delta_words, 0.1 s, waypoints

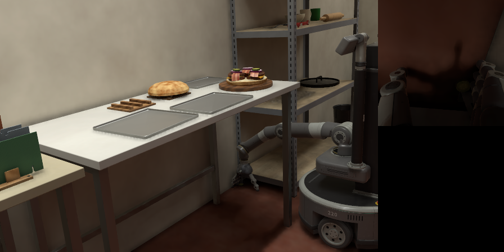R 309 1227 2609, 1 100 -1, -78 2 62, 152, tips 0 -93 176, 30 91 178, 0 91 178, -30 91 178. Base. Camera 1252, -2 28 96, 100 8 0

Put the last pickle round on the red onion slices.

R right 3 away 5 cw 1 close 1t500500500i500500500m500500500r500500500 B501500500
